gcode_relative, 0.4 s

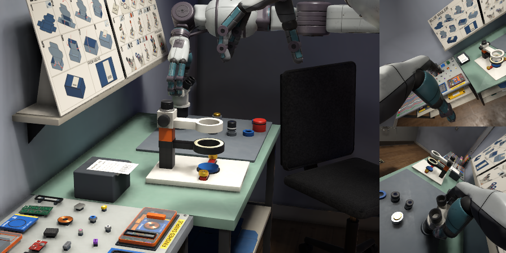R 919 -322 154, 0 1 -100, 2 100 1, 81, tips 21 8 153, 30 109 155, 6 110 155. L 568 444 426, 0 0 -100, -100 0 0, 119, tips 22 14 152, 30 -130 154, 6 -130 154. Base. Camera 435 1716 662, 21 -93 -30, -98 -22 1

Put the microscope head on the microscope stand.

T1 G91 G1 X-28.0 Y64.3 Z47.1 A0.0 B0.0 C0.0 S66.4
